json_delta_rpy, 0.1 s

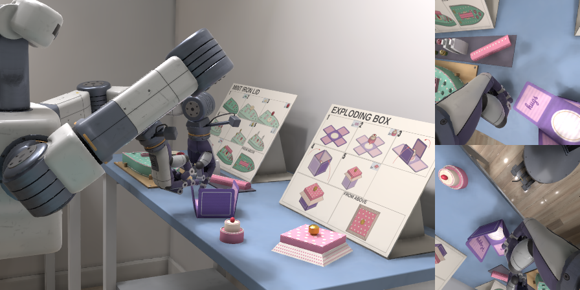R 475 65 80, 91 17 -38, -37 -7 -93, 0, tips 21 44 80, 18 45 124, 6 44 74, -10 40 66, -22 39 59. L 550 191 27, -36 -35 -87, -62 -61 50, 0, tips 21 -44 81, 17 -48 124, 6 -44 74, -10 -40 66, -22 -38 59. Base. Camera -92 -1220 434, 43 88 -18, 90 -43 4

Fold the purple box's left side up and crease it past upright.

{"right": {"position": {"x": 3.3, "y": -1.2, "z": 0.4}, "index": {"index_x": 0.0, "index_y": 1.2, "index_z": 0.1}}, "left": {"position": {"x": -0.2, "y": -0.9, "z": -4.0}, "rotation": {"roll": 0.0, "pitch": -0.1, "yaw": 0.5}}}
